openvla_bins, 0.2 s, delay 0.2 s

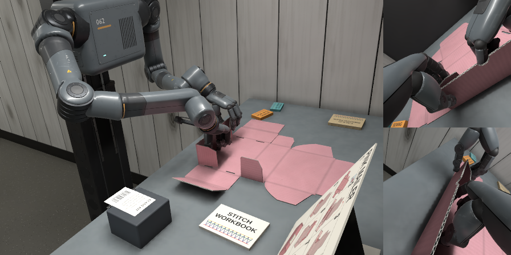R 86 83 1230, 10 90 43, 54 -41 74, 34, tips 16 12 123, 27 81 124, 6 44 75, -13 40 67. L 136 -7 1317, 26 91 32, -80 2 60, 21, tips 16 -29 124, 25 -68 125, 6 -64 124, -14 -60 121. Base. Camera 627, -8 -90 -43

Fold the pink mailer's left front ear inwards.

128 128 128 128 128 128 96 127 127 129 128 128 129 128 128 128 128 128 128 128 123 126 121 133 120 78 129 129 129 128 128 128 128 127 129 128 126 128 128 128 128
